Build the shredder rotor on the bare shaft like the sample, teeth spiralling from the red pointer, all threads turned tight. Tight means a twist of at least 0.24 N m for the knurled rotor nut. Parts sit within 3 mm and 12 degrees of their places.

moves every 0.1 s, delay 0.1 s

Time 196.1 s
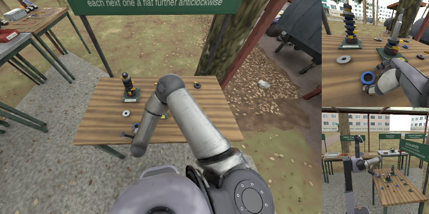C556 R461651316447576539559500581031t512509605i513570606m505537562r492534555e505563309 E489557

Ri500496500
Rt500504500i500495500
R500500500t500504500i500495500
Rt500504500i500495500
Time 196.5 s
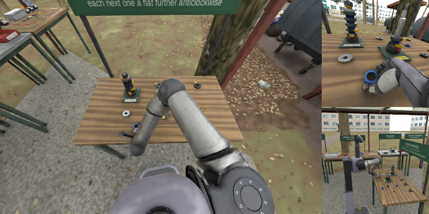C556 R460653317446575539559500581024t513514605i513565606m505537563r492534556e506565310 E489557

Rt500501500i500499500
Rt500504499i500495499m500500499r500500499
R500498500t500507499i501493499m500500497r500500497
R500489500t500505499i501494499
R500477500i500495499m500500497
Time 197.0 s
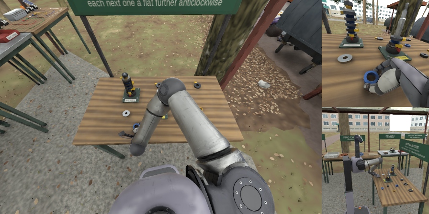C556 R460652317447575539559500581023t513515604i513563605m505537560r492534553e506564310 E489557

R503459503m500500497r500500498
R506446507r500501498
R511437514500499500500
R516434519500498500500
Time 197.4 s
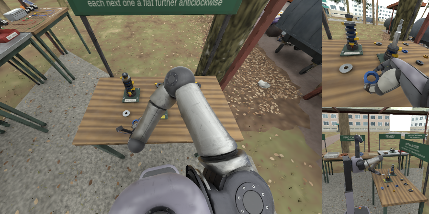C556 R462636320447575538559501581023t512515604i512563605m505537557r492535551e514550310 E489557

R522435525
R527439530501498500500t501506499i501494499r500500499
R532443534501498500500t501507499m500500499
R536447536501498500500m500500498
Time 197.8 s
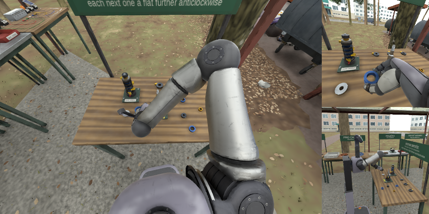C556 R471614330446575537557500582022t513515604i512563605m505537557r492535550e535533305 E489557

R541453538r500501499
R544460538
R542472535500502500500
R537484529500504500500e541505484
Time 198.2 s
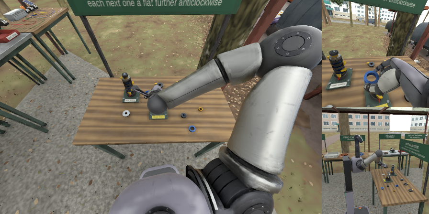C556 R484600341445575537556500583022t513515604i513563605m505537555r492536549e553527298 E489557

R527498520e525508493
R517506513e513509499
R508507506e504505502
R502505502500501499500e501503502
